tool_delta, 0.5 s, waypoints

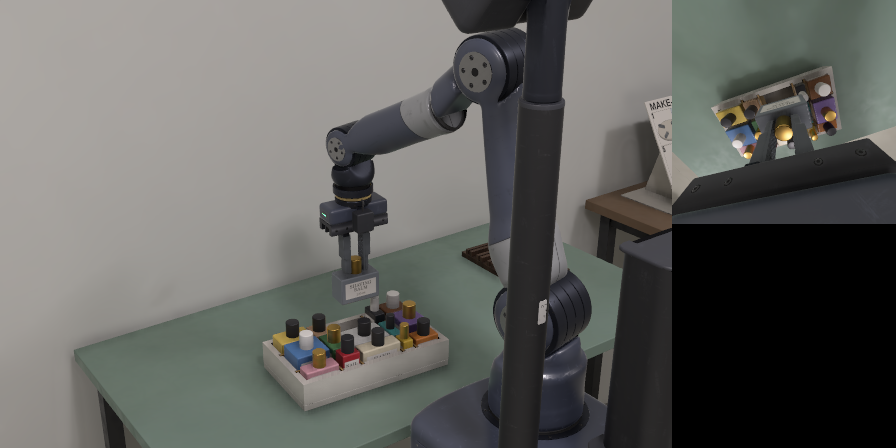R 20 718 1493, 1 100 0, 89 -1 46, 23. Base. Camera 899, -1 39 92, 100 2 0

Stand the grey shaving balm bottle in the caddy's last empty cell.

R504488553501499497477 B500500500
